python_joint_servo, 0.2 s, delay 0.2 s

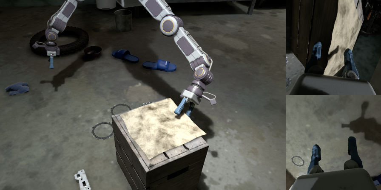R joints 71 -23 11 26 25 -28 1, 489 -27 239, 25 0 -97, 0 -100 0, 72. L joints 136 126 -17 18 -44 -44 8, 27 714 308, 68 38 -63, 66 5 75, 60. Torso joints 15. Base. Camera 417 1260 928, -29 -72 -62, -93 37 0
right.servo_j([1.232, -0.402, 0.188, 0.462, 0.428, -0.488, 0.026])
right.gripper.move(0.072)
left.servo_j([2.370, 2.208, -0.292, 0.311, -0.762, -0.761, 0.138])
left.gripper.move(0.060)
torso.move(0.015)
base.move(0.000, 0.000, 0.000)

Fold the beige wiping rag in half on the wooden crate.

right.servo_j([1.230, -0.402, 0.186, 0.459, 0.427, -0.491, 0.026])
left.servo_j([2.264, 2.159, -0.384, 0.380, -0.899, -0.636, 0.297])
left.gripper.move(0.038)
